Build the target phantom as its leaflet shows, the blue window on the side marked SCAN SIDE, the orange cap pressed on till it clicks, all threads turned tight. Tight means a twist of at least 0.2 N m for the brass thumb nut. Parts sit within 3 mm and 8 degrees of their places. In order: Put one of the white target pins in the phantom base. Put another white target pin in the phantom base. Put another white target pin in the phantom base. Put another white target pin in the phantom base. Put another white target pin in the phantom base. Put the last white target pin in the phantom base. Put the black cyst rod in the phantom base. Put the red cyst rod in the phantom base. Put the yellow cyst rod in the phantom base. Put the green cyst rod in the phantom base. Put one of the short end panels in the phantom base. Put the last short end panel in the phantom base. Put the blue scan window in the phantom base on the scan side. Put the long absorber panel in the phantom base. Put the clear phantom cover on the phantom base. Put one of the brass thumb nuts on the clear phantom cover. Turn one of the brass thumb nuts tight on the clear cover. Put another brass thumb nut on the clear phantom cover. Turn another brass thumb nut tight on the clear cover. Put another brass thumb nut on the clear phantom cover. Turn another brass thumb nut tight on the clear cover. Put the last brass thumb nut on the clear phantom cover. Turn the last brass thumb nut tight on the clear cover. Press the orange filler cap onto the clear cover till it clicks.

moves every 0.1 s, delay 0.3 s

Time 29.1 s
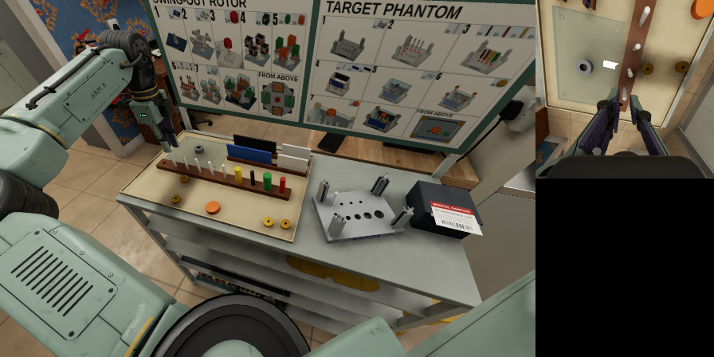C548 R425596372500600500491500400016e414554284 E477547

R500508500
R499517501
R499522501
R500521500
R500513499
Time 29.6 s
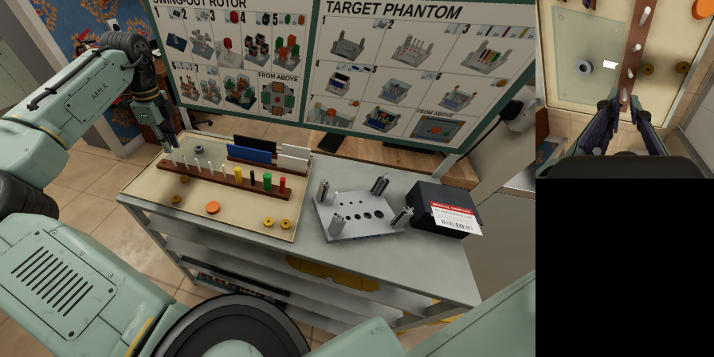C548 R426598372500600500491500400016e413556284 E477547

R500505500500499500500
hold
R500500500500500500484
hold
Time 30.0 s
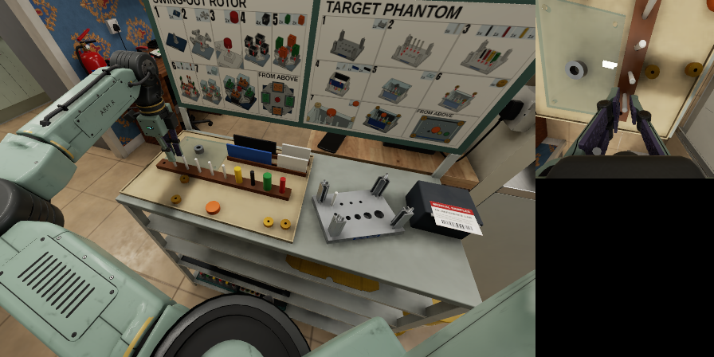C548 R425605372500600500491500400016e412560284 E477547

hold
hold
hold
hold
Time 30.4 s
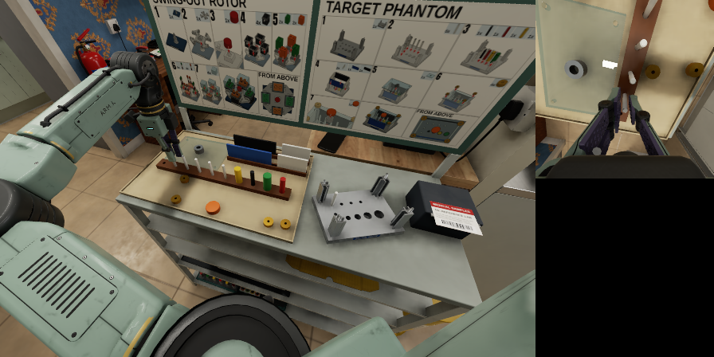C548 R425605372500600500492500400010e412560284 E477547

hold
hold
R500490500e502493501
R501479500e504487501
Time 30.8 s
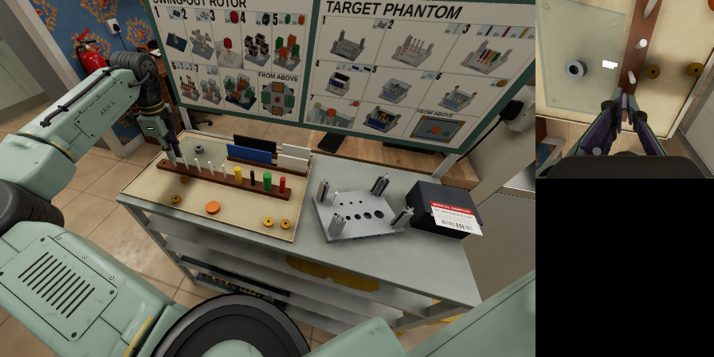C548 R425605372500600500492500400007e412560284 E477547

R501463500e507480503
R504454498e509477503
R515456494e509476502
R529468489
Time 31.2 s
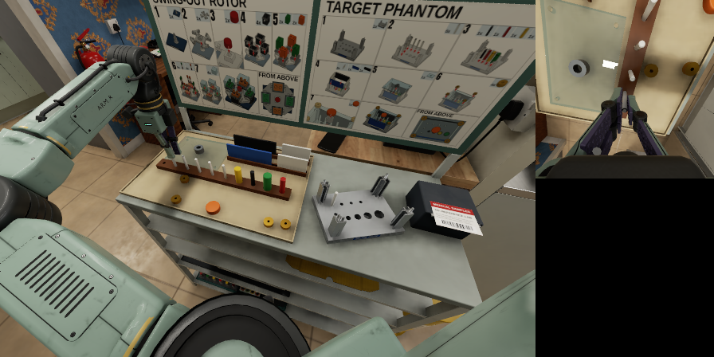C548 R426601372500600500492500400007e413557284 E477547

R542482484
R550493481
R552499480e501493496
R553500479e503491498
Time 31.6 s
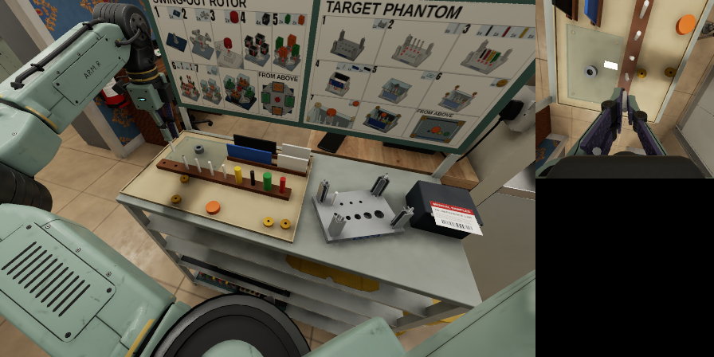C548 R434582368499600501492501400007e416547283 E477547

R554500479e504492501
R555501479e506493505
R555501479e508492508
R555501479e510491510
